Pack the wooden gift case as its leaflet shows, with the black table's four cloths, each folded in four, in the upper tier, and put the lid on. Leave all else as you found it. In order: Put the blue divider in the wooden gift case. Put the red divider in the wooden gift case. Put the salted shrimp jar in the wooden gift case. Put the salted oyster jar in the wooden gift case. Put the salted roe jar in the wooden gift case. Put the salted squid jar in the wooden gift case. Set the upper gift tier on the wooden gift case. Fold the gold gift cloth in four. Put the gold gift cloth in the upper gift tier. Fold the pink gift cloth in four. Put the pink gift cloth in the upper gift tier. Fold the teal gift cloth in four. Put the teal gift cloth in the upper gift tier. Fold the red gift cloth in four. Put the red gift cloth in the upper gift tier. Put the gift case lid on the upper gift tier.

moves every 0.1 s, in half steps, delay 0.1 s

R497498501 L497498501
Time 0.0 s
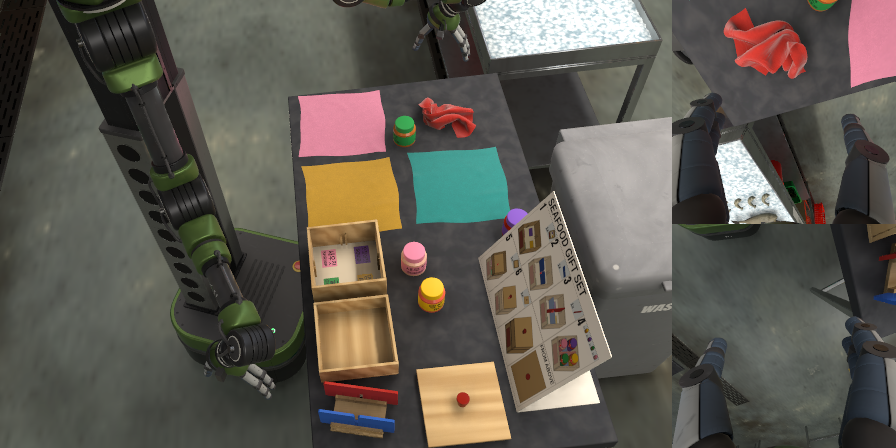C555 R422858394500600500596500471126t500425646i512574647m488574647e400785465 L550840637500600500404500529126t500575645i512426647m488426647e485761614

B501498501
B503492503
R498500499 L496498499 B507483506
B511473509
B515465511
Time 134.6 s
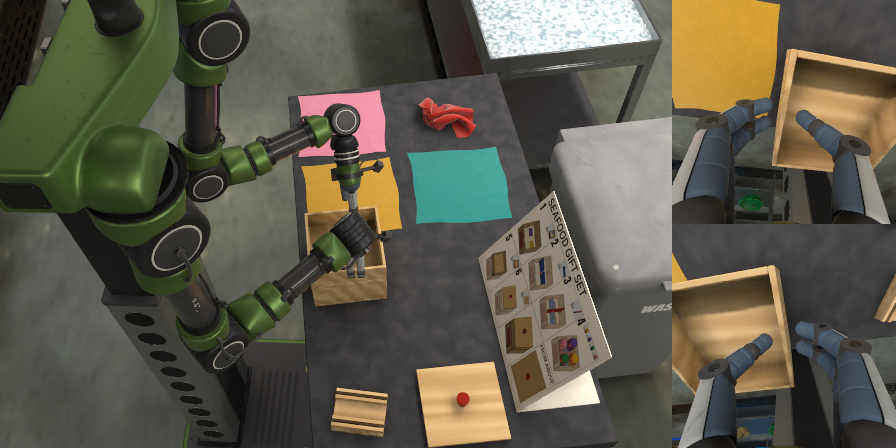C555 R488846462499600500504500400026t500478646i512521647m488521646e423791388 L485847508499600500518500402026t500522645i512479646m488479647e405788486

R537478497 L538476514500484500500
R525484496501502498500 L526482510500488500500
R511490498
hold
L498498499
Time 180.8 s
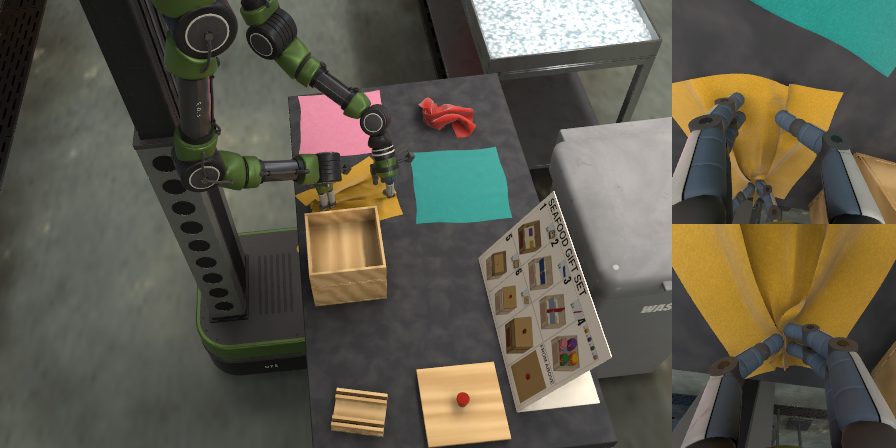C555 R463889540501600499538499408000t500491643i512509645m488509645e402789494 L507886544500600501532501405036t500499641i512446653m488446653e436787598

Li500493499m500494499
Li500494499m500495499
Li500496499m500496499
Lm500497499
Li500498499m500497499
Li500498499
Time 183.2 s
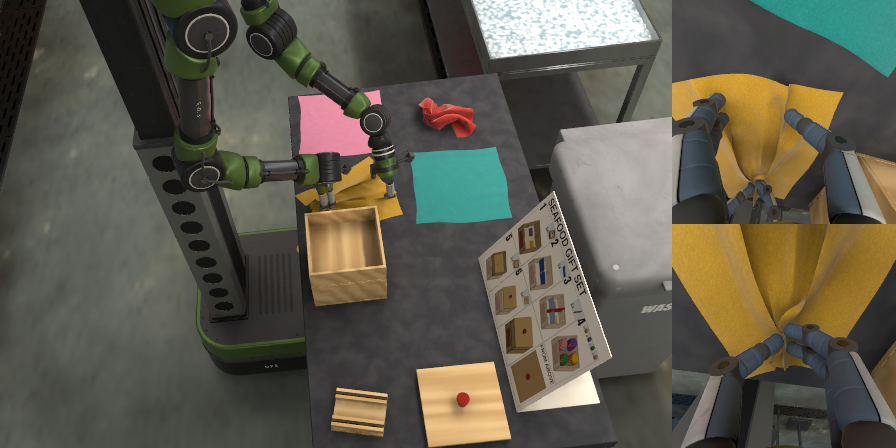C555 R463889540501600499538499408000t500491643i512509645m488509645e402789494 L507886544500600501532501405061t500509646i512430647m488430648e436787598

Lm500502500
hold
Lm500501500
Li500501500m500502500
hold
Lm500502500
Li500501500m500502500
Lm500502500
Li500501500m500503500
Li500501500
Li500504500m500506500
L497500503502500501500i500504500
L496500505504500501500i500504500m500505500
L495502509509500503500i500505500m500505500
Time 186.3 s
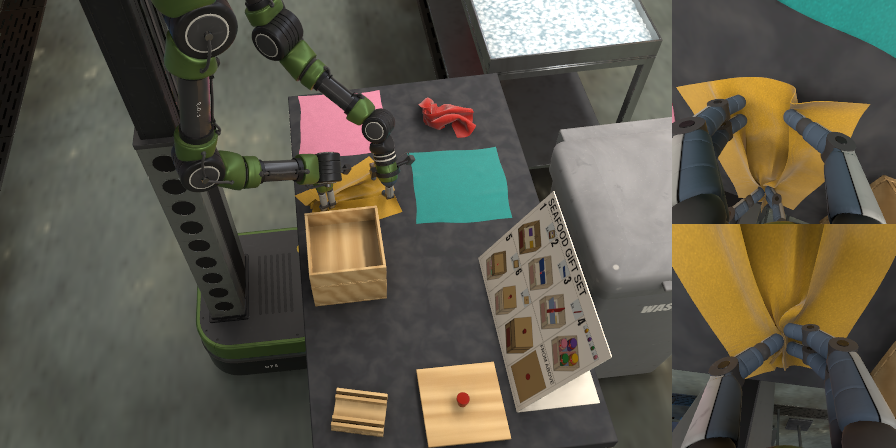C555 R463889540501600499538499408000t500491643i512509645m488509645e402789494 L505889549494598517533518407043t500508645i512448647m488448647e441785595

Li500495501m500495501
Li500494500m500495500
Li500494500m500495500
Li500494500m500495500
Li500495500m500495500
Li500495500m500495500
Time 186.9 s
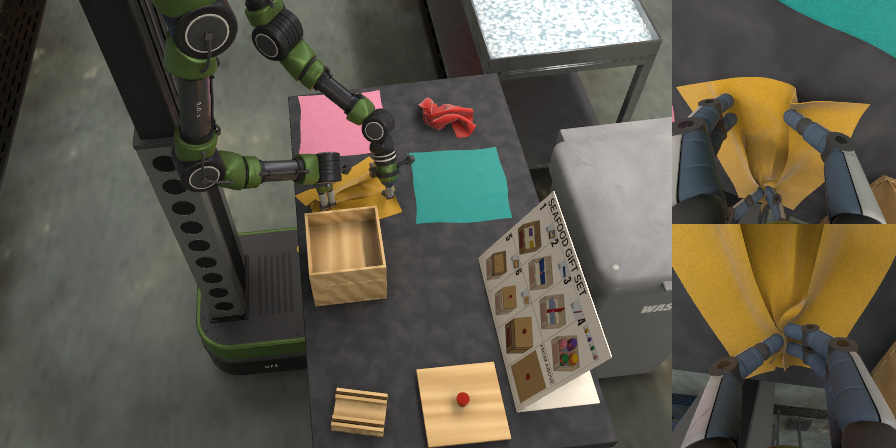C555 R463889540501600499538499408000t500491643i512509645m488509645e402789494 L505889549494598517533518407053t500508645i512437648m488438648e441785595

Li500494500m500495500
Li500494499m500495500
Li500495499m500495500
Lm500495499
Lm500497499
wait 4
L497502501498500499500
L497502503496500499500
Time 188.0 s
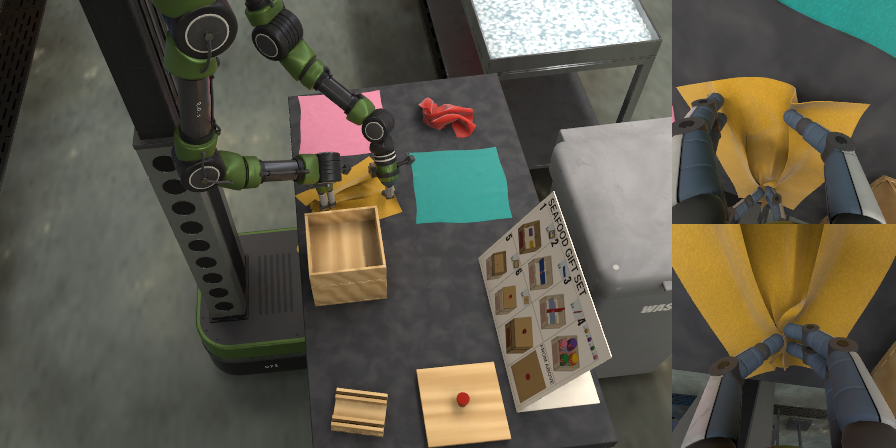C555 R463889540501600499538499408000t500491643i512509645m488509645e402789494 L505889549494598517533518407063t500508645i512428647m488428647e441785595

L497502503492500497500
L497502503489500496500
L497502503487500495500
L496502505485500494500
L496502505485500494500
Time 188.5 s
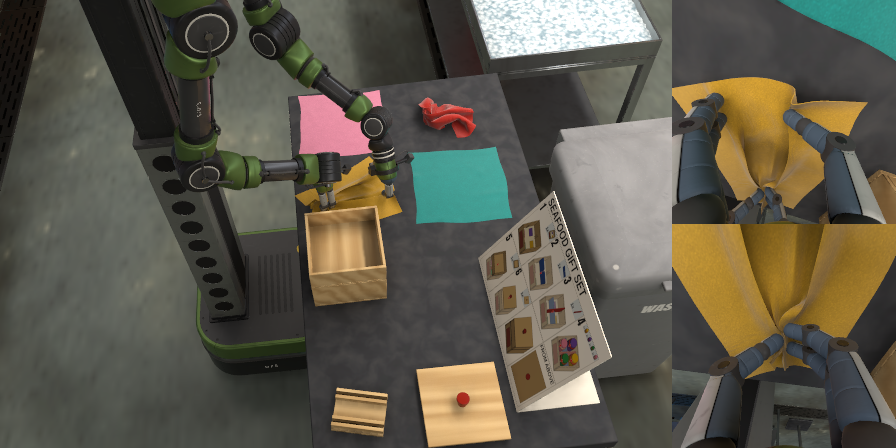C555 R463889540501600499538499408000t500491643i512509645m488509645e402789494 L505889549496599510533511406063t500508645i512428647m488428647e438786597

L496502505485500494500
L497502503489500496500
L497502501491500497500
hold
hold
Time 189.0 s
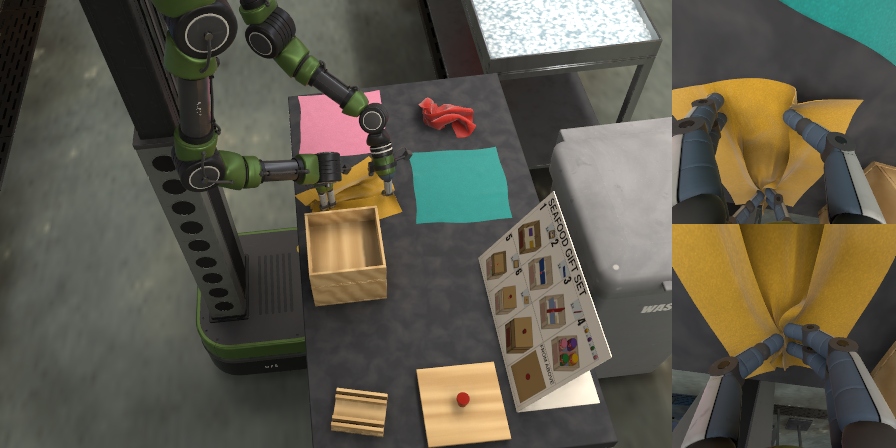C555 R463889540501600499538499408000t500491643i512509645m488509645e402789494 L505889549499600502533502406063t500508645i512428647m488428647e435787600

L497500501
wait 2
Li500501499m500502500
Li500509502m500510503
Li500516504m500516504
Li500516504m500516504
Li500516503m500516503
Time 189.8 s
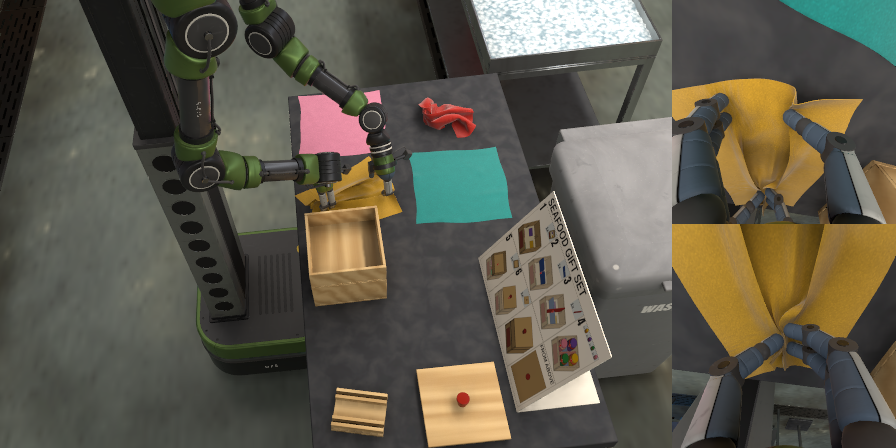C555 R463889540501600499538499408000t500491643i512509645m488509645e402789494 L505889549499600500533501406058t500508645i512433648m488433648e435788600

Li500516503m500516503
Li500516502m500516502
Li500516502m500516502
Li500516502m500516502
Li500516501m500516501
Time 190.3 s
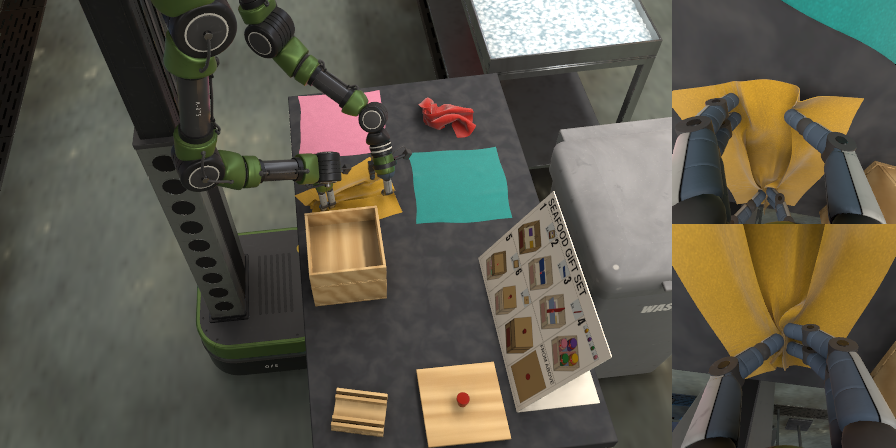C555 R463889540501600499538499408000t500491643i512509645m488509645e402789494 L505889550499600502533502406049t500509645i512442650m488443650e435788600

Li500516501m500516501
Li500516501m500516501
Li500516501m500516501
Li500516501m500516501
Li500516500m500516500
Li500516500m500516500
Li500516500m500516500
Li500516500m500516500
Li500516500m500516500
Li500516500m500516500
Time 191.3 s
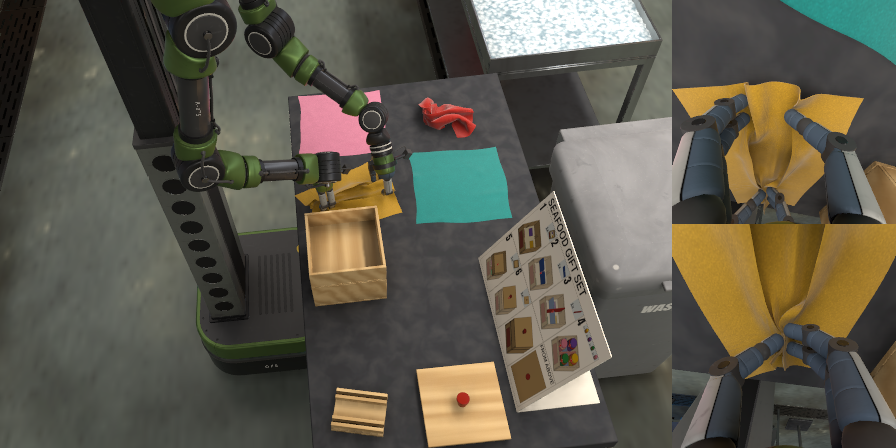C555 R463889540501600499538499408000t500491643i512509645m488509645e402789494 L505888550499600503533503406038t500509645i512454651m488454651e435788600

Li500516499m500516499
Li500516499m500516499
Li500516499m500516499
Li500516499m500516499
hold
Li500516498m500516498
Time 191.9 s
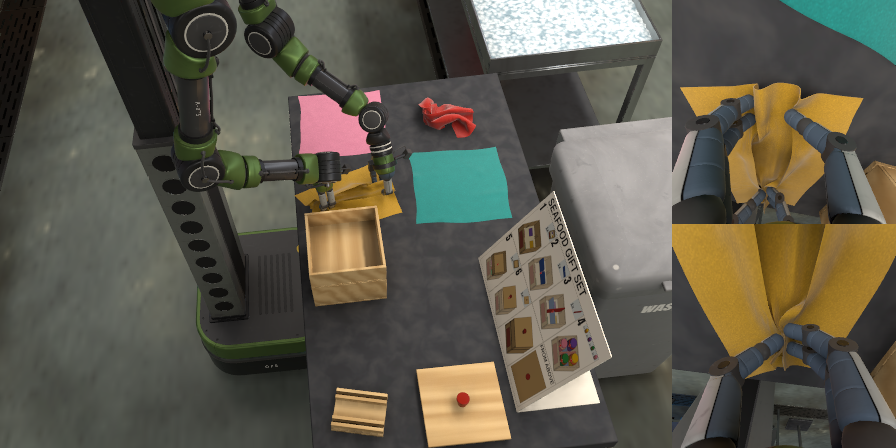C555 R463889540501600499538499408000t500491643i512509645m488509645e402789494 L505888550499600502533503406031t500509645i512461650m488461651e435788600

Li500516498m500516498
Li500516498m500516498
Li500515497m500515497
Li500515496m500515497
Li500515495m500515497
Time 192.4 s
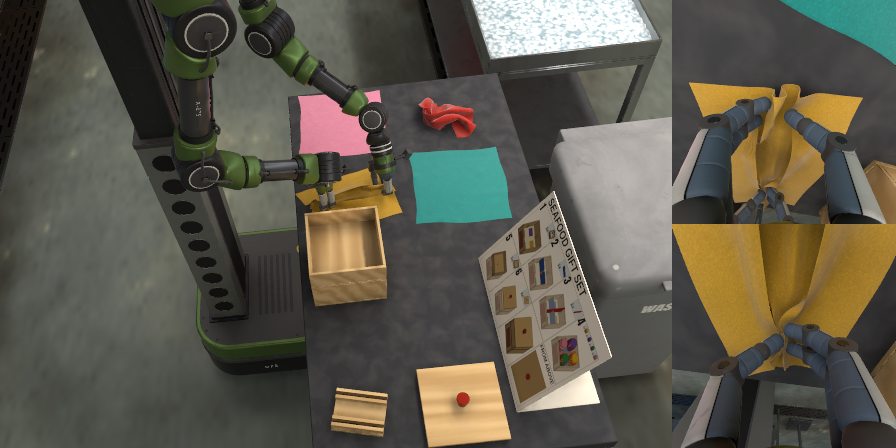C555 R463889540501600499538499408000t500491643i512508645m488509645e402789494 L505889550499600502533502406018t500509645i512479648m488468649e435788600

L499504497i500514495m500515497
Li500514494m500515496
Li500513493m500514495
Li500513493m500514495
Li500513493m500514494
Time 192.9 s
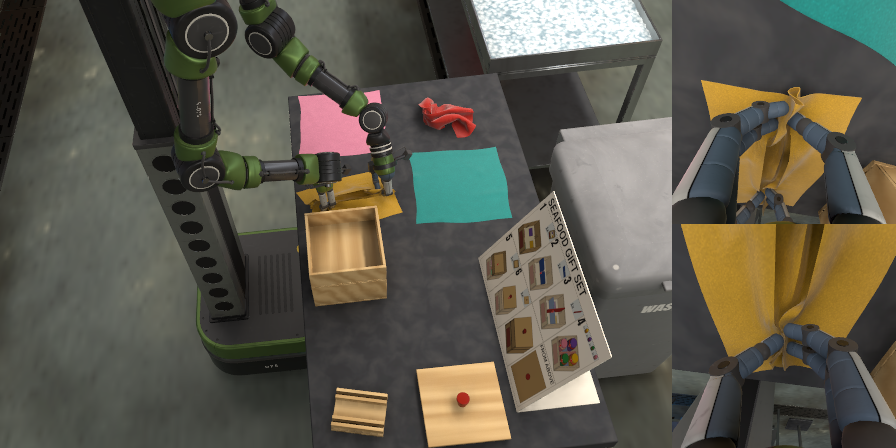C555 R463889540501600499538499408000t500491643i512508645m488509645e402789494 L505889549499600501533501406000t500508645i512497641m488489644e435788600

Li500513492m500513493
Lm500513493
Lm500513492
Li500510493m500512492
Li500510493
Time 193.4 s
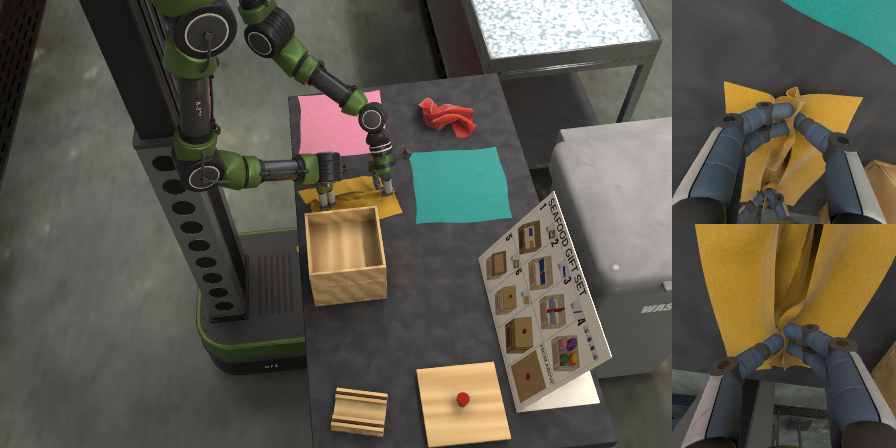C555 R463889540501600499538499408000t500491643i512508645m488509645e402789494 L505889549499600500533500406000t500511646i512501638m488500639e435788600

Li500510493m500511493
Li500510493m500510493
hold
Li500509493m500510493
hold
R498498499 Li500509493m500510493
R498494499 L499498497i500509493
R498488499 L499492497
R500480500 L499482497i500509493m500509493
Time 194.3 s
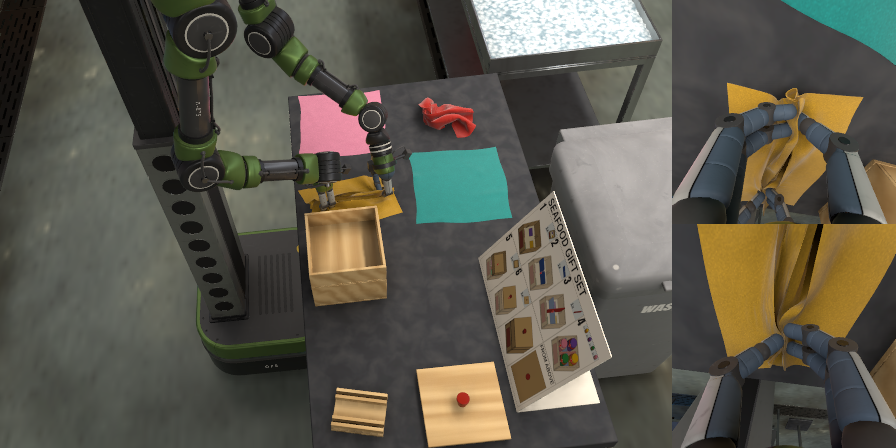C555 R463889540501600499538499408000t500491643i512508645m488508645e402789494 L505889549499600500533500406000t500513646i512504635m488504636e435788600

R498472499 L500470500i500508493m500508493
R497464501500502500500t500503499 L499462502501502498500
R497458503500504500500 L497456501500504500500i500506494m500506494
R498452506500508500500i500497499 L497452501500506500500i500506493m500506493
R497446508500512500500 L501446503500508500500
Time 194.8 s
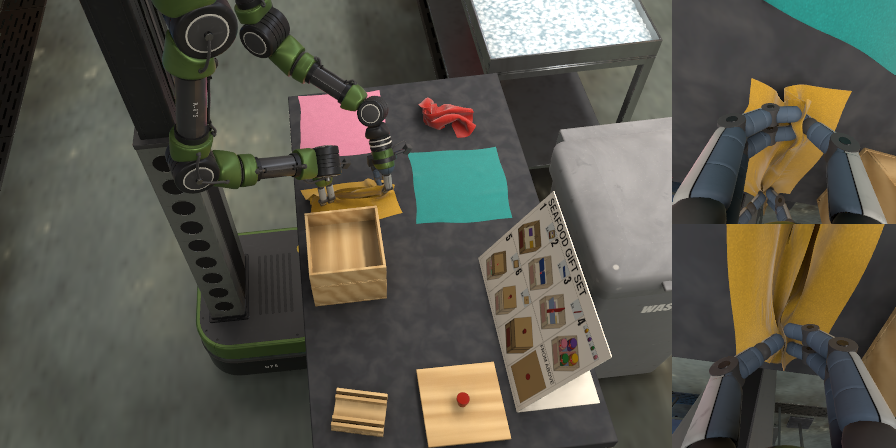C555 R463883540501600499537499407000t500491643i512508645m488508645e399788492 L505883549500600501532501405000t500515647i512508632m488508632e431789602

R497442508500516500500 L501444503500512500500m500506493
R498440510500518500500 L501440503500514500500i500505495
R498440510502518501500 L501438503500514500500
R497440509502518501500 L501438503500514500500
R497440509502520501500 L500438504500514500500
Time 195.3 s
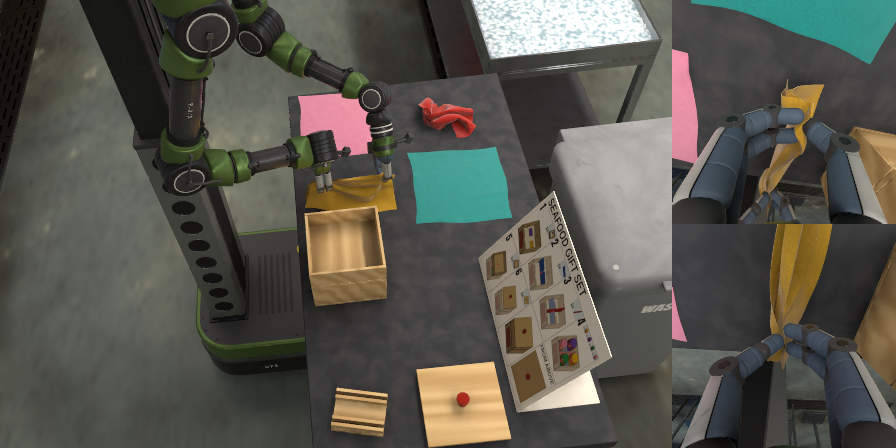C555 R463870542501600500526499403000t500491643i512508645m488508645e394786489 L506870549500600500523500403000t500515647i512510628m488510628e428790604

R497440509500520500500 L501440503500516500500
R499442508500518500500 L501442503500514500500m500504497
R499448508500516500500 L501448503500512500500
R498460506500512500500 L499460502500510500500
R498474506500508500500 L499474502
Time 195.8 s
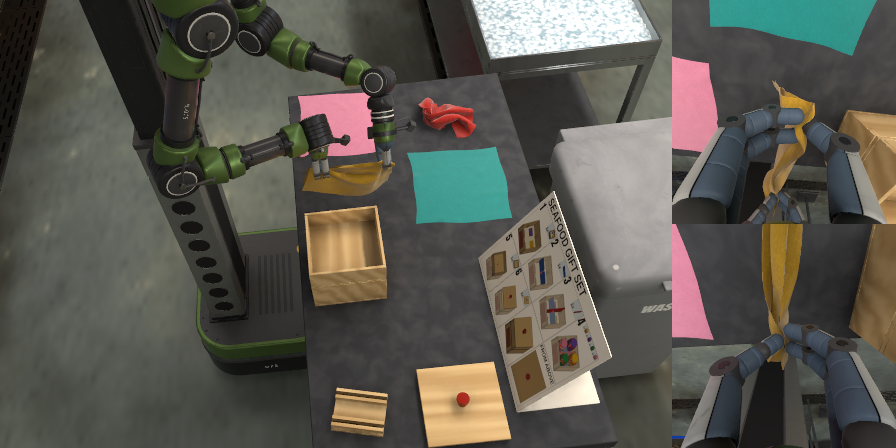C555 R463858543500600500513500401000t500491643i512508645m488508645e391785486 L506858550500600500513500401000t500515647i512510628m488510628e427790605

R497486503 L498486499
hold
hold
hold
hold
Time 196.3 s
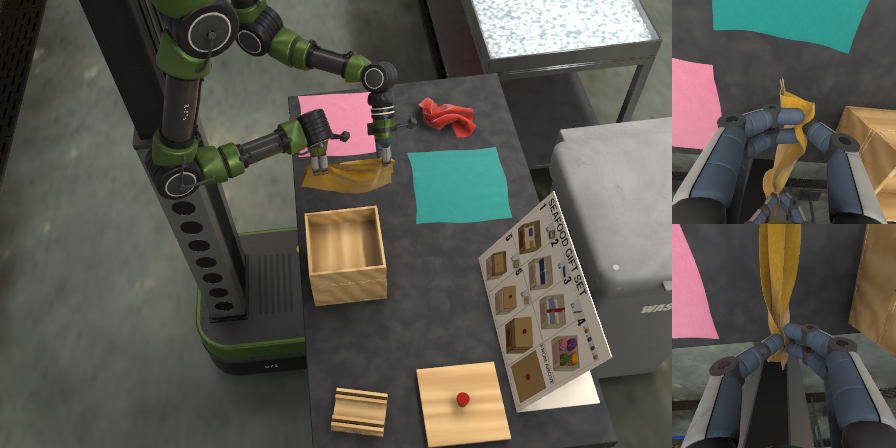C555 R463855544500600500510500401000t500491643i512508645m488508645e390784485 L506855550500600500511500401000t500515647i512510628m488510628e427790605

hold
hold
hold
hold
hold
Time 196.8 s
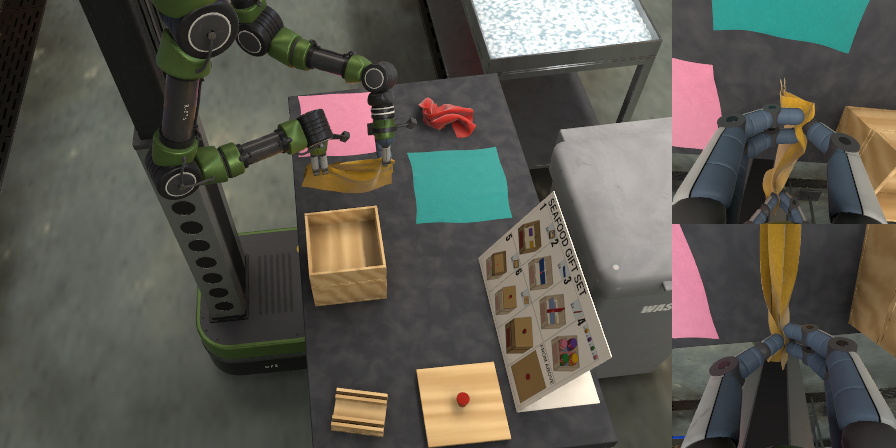C555 R463855544500600500510500401000t500491643i512508645m488508645e390784485 L506855550500600500511500401000t500515647i512510628m488510628e427790605

hold
hold
hold
hold
hold
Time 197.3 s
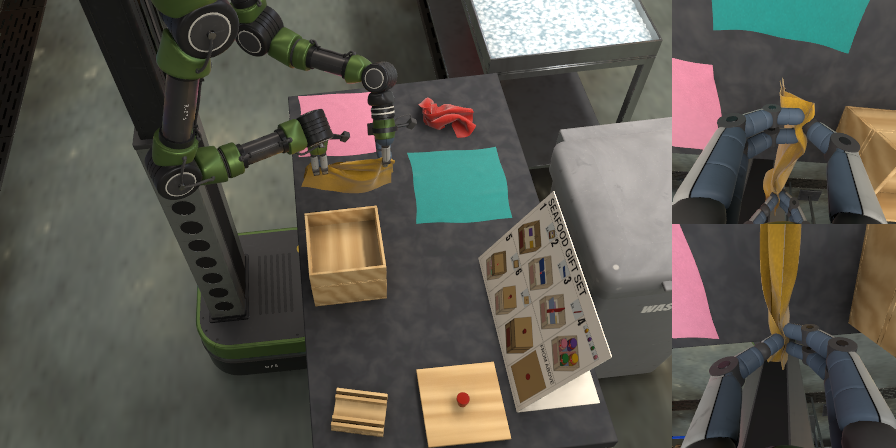C555 R463855544500600500510500401000t500491643i512508645m488508645e390784485 L506855550500600500511500401000t500515647i512510628m488510628e427790605

hold
R499502504 L498500506
R497504509 L497504509
R498510518 L495510519
R495514526 L494514528500502500500
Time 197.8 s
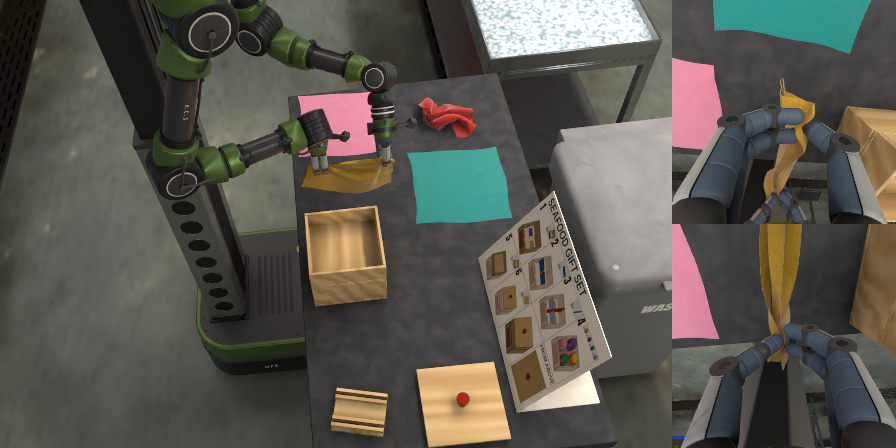C555 R463856544500600500510500401000t500491643i512508645m488508645e391784485 L506856551500600500511500401000t500515647i512510628m488510628e427790605

R495518532 L494518534
R493522536 L493520536
R494524534 L494522534
R494524528 L494522528
R498524512 L496524511
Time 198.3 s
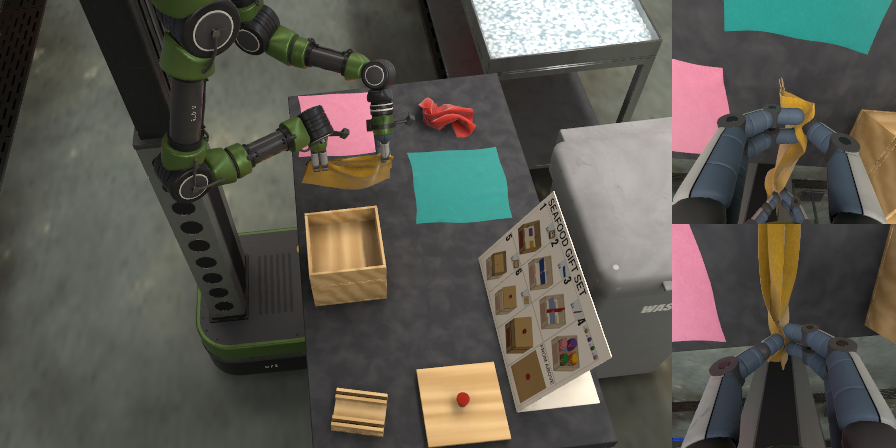C555 R463860551500600500510500401000t500491643i512508645m488508645e396786484 L505860558500600500510500401000t500515647i512510628m488510628e425790607

R498524495 L499524497
R501526481 L501524481
R501526473 L502526471
R501528468 L502526467500500500500
R502528467 L502528467
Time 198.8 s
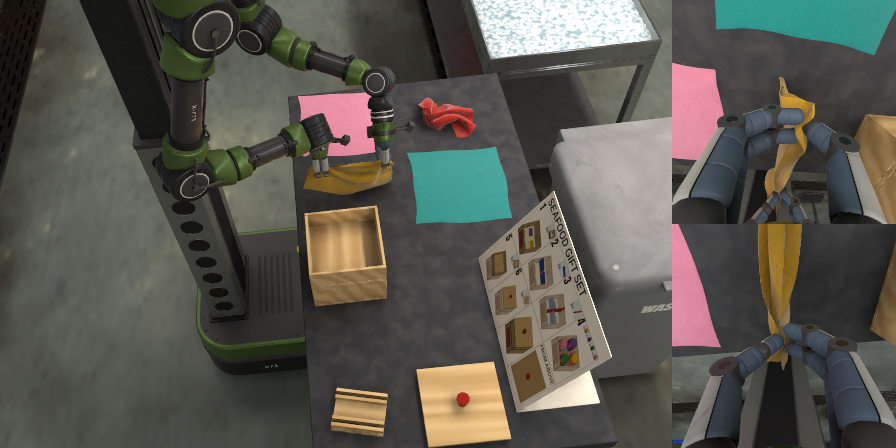C555 R463866549500600500510500401000t500491643i512508645m488508645e396786485 L506866556500600500510500401000t500515647i512510628m488510628e426790606

R502530467 L502528467
R503528469 L501530468
R502530471 L501528468
R502528471 L503528469
R500530470 L501528468
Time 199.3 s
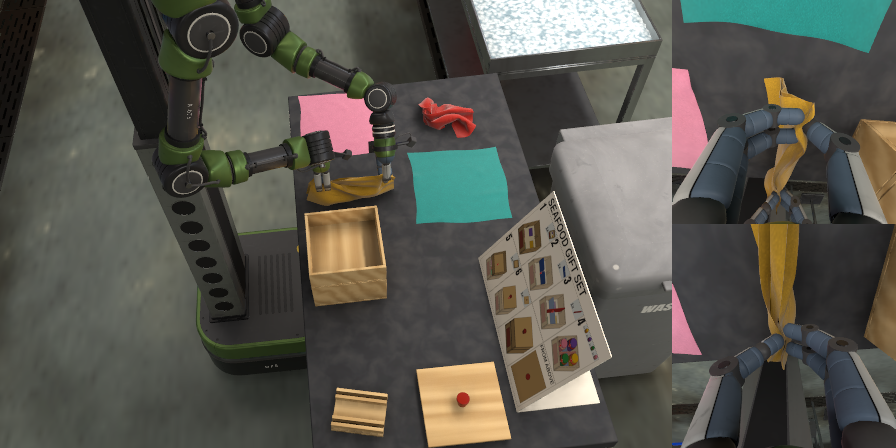C555 R464872542500600500510500401000t500491643i512508645m488508645e394786488 L506872548500600500510500401000t500515647i512510628m488510628e431789603

R501530468 L501528468
R501530468 L501530468
R503528469 L503528469
R502528471 L503528469
R502530471 L503528469
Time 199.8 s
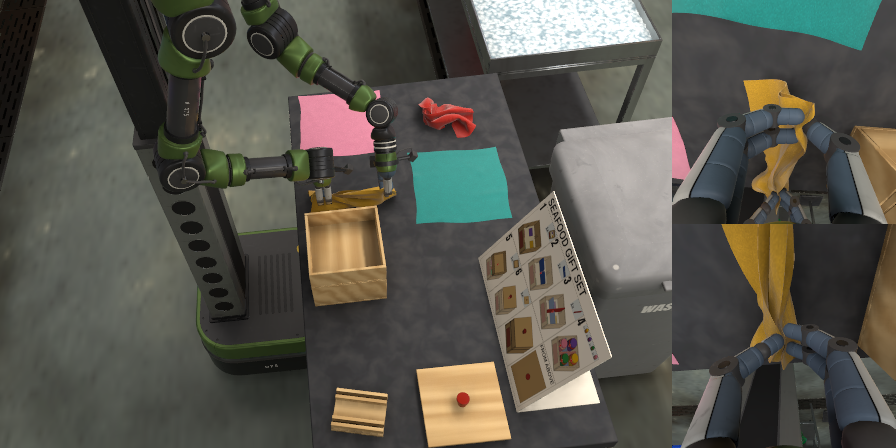C555 R464879535500600500510500401000t500491643i512508645m488508645e392786492 L507879541500600500510500401000t500515647i512510628m488510628e437787598

R500530470 L501530468
R501530468 L501528468
R502528471 L501526468
R503526474 L501524473
R503520480 L501518479
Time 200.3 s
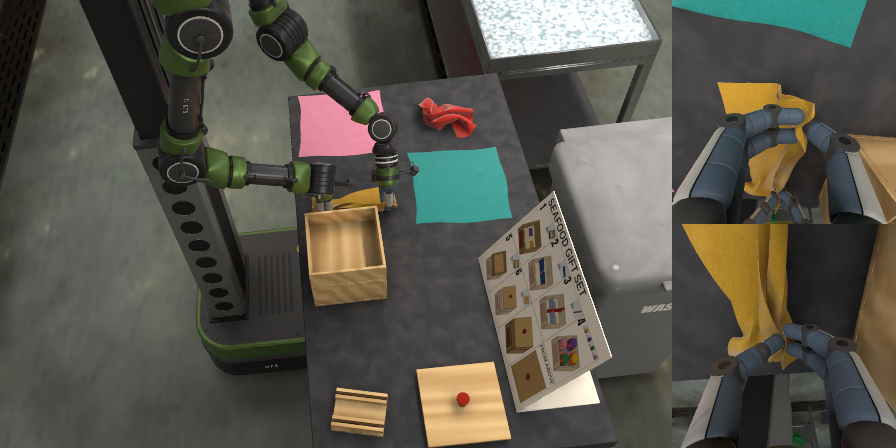C555 R465885529500600500510500401000t500491643i512508645m488508645e393787497 L508885535500600500510500401000t500515647i512510628m488510628e444783592

R501512485 L501512485
R498506493 L498506493
L499502497
hold
hold
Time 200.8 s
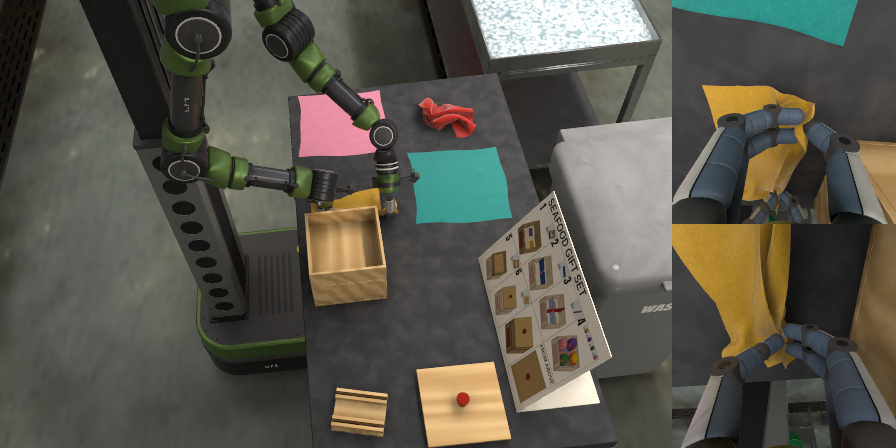C555 R465888526500600500510500401000t500491643i512508645m488508645e394787499 L508887532500600500510500401000t500515647i512510628m488510628e448780588

hold
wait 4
Rt500501500i500499500m500499500 Lt500507498i500468519m500469519
Rt500492501i500508501m500507501 Lt500517497i500454520m500458519
Rt500482502i500518502m500518502 L498498499t500521497i500455516m500449516
Rt500478501i500521501m500521501 Lt500512499i500477504m500476504
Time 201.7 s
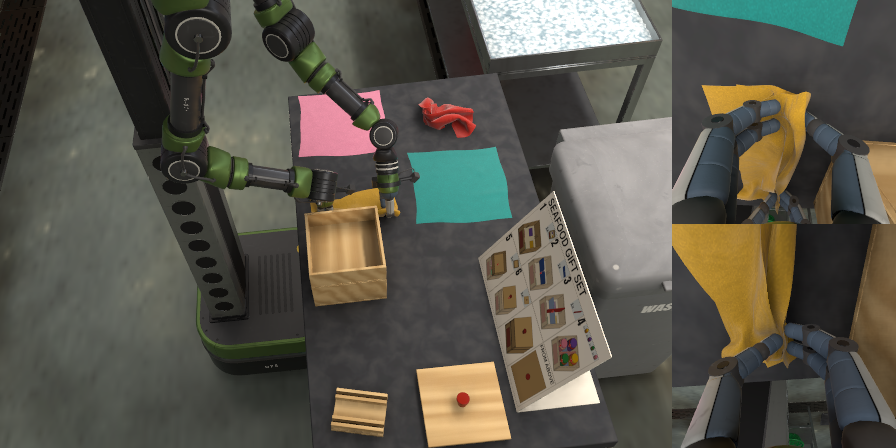C555 R465888526500600500510500401007t500488644i512511646m488511646e394787499 L508887532500600500510500401027t500525645i512479646m488481645e448780588

Rt500484501 Lt500503501i500496500m500495500
Li500503499m500505499
Ri500504500
hold
hold
